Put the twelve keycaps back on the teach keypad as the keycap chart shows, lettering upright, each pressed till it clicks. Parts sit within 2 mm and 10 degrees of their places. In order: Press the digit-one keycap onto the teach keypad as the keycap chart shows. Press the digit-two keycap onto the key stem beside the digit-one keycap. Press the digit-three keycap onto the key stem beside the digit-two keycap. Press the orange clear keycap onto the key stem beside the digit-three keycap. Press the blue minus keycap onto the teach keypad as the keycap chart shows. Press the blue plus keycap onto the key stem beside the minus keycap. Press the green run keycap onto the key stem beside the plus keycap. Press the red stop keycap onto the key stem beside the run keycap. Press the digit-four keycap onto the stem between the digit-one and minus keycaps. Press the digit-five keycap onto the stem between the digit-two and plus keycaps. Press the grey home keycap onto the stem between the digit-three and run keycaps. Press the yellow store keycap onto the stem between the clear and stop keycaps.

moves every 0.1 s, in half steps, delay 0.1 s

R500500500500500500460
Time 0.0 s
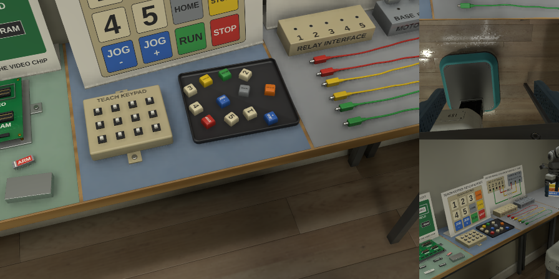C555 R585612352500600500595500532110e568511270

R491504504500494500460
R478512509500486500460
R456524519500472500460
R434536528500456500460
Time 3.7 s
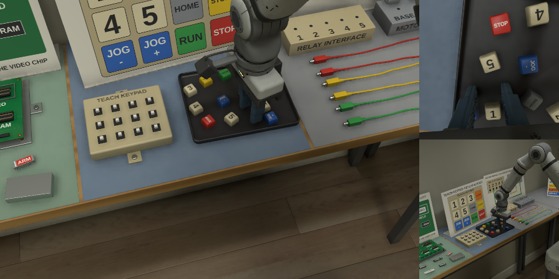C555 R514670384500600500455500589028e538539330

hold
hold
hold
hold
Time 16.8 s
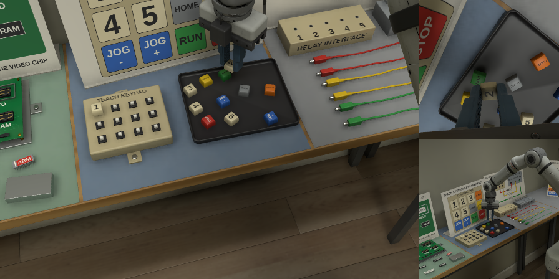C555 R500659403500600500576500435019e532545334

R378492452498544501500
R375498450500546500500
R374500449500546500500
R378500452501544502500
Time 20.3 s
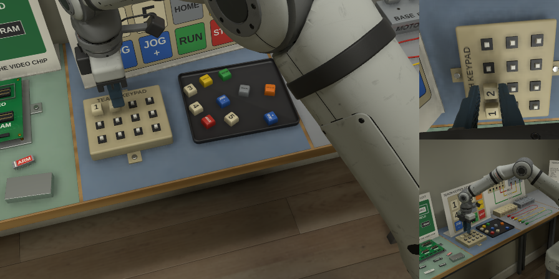C555 R455660386500600500527500404022e510554326

R606496545500472500500
R612502549499470498500
R600514543499472498500
R582520535500478500500
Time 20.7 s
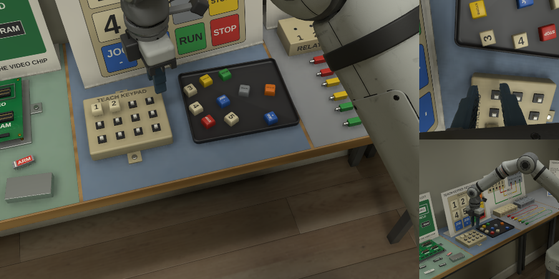C555 R474659394500600500544500410025e520549330

R554524521500484500500
R531518513500490500500
R513512505
hold
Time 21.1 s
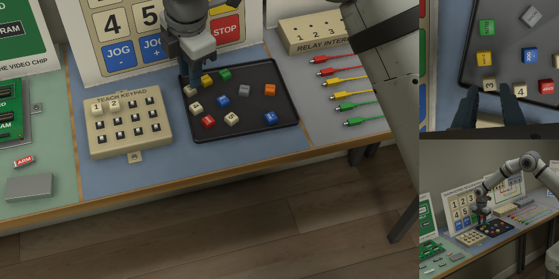C555 R486663399500600500555500416025e525549334

hold
hold
hold
R500510500
R499520498
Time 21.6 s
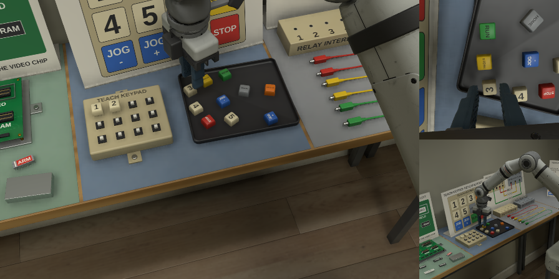C555 R487664399500600500555500416025e525550335

R499526498
R500524500
R500518500
R500512500
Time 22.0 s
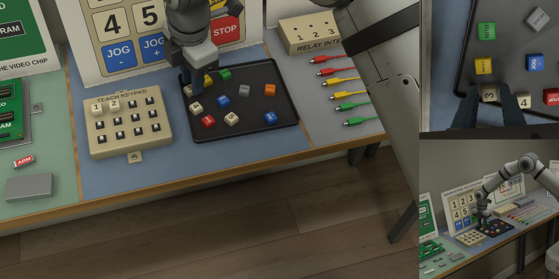C555 R487669399500600500555500416025e524552336

hold
hold
R500500500502498499474
hold
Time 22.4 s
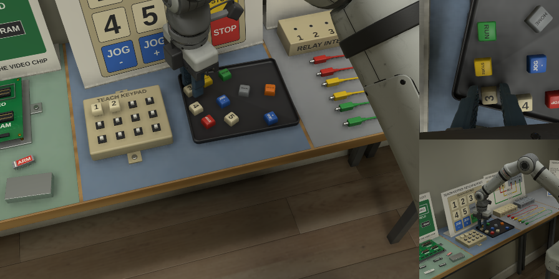C555 R487670399500600500555500417022e524553336

R500500500500500500500
hold
hold
hold
